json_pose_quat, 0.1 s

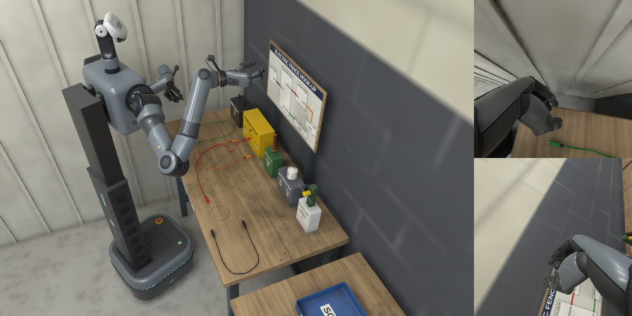R 445 -461 1522, 99 6 14, 8 -98 -16, 23, tips 16 27 124, 25 66 124, 6 67 125, -13 40 67. L 498 230 1011, 41 -44 -80, 18 -82 54, 23, tips 17 -27 124, 25 -67 125, 6 -67 125, -13 -40 67. Base. Camera -505 -1391 2246, 49 55 -68, 74 -67 -1
{"right": {"position": [0.445, -0.461, 1.522], "rotation": [0.085, -0.655, 0.033, -0.750], "gripper": 0.023, "thumb": [0.016, 0.027, 0.124], "index": [0.025, 0.066, 0.124], "middle": [0.006, 0.067, 0.125], "ring": [-0.013, 0.040, 0.067]}, "left": {"position": [0.498, 0.230, 1.011], "rotation": [0.262, 0.937, 0.146, 0.178], "gripper": 0.023, "thumb": [0.017, -0.027, 0.124], "index": [0.025, -0.067, 0.125], "middle": [0.006, -0.067, 0.125], "ring": [-0.013, -0.040, 0.067]}, "base": [0.000, 0.000, 0.000]}

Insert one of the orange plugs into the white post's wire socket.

{"right": {"position": [0.443, -0.462, 1.522], "middle": [0.006, 0.066, 0.124]}, "left": {"position": [0.498, 0.229, 1.011], "rotation": [0.262, 0.937, 0.146, 0.179], "thumb": [0.016, -0.027, 0.124], "middle": [0.006, -0.067, 0.124]}, "base": [0.005, 0.000, 0.050]}
